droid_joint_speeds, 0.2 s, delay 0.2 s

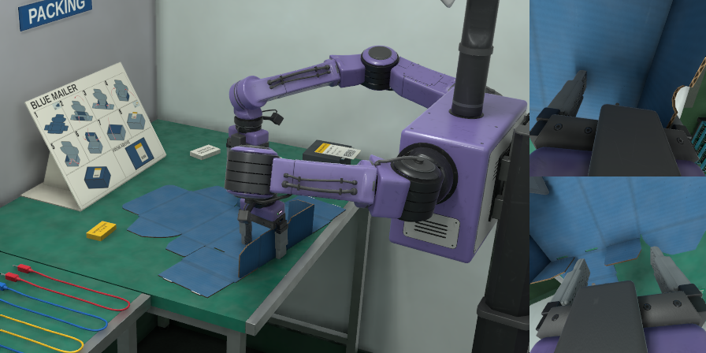R joints 101 16 70 69 -43 -96 2, 580 -70 108, -3 0 -100, 97 -24 -3, 94. L joints 98 35 65 107 -67 -71 -9, 451 77 15, 0 -14 -99, -99 14 -2, 89. Torso joints 706. Base. Camera -329 1572 929, 43 -81 -40, -88 -48 4

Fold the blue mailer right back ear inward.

[-0.21, 0.06, -0.10, 0.16, -0.28, 0.34, -0.13, 0.00, 0.00, 0.00, 0.00, 0.01, -0.01, 0.00, 0.01, 0.04, 0.000, 0.000, 0.000, 0.00]
